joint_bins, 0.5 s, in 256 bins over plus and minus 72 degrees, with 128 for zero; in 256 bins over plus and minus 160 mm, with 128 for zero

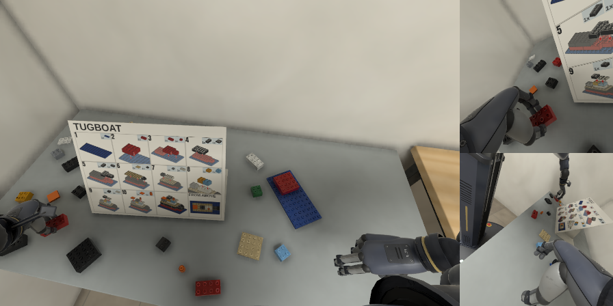R joints 39 114 -98 138 121 -22 -94, 168 -319 112, 0 0 -100, 27 96 0, 75, tips 15 1 124, 24 92 125, 6 91 125, -10 40 66, -21 39 59. L joints 82 89 -125 117 15 -44 96, 402 461 63, 3 1 -100, -91 -41 -3, 26, tips 16 -25 124, 23 -66 125, 6 -66 125, -10 -41 58, -21 -40 52. Torso joints 723. Base. Camera 124 -10 667, 60 -8 -79, -13 -99 0

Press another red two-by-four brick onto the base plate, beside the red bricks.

128 128 128 128 128 128 128 199 128 128 128 128 128 128 128 128 128 128 128 128 128 128 128 123 116 134 158 125 90 143 30 128 128 128 128 128 128 128 128 128 127 127 127 128 127 127 128 128 128 128
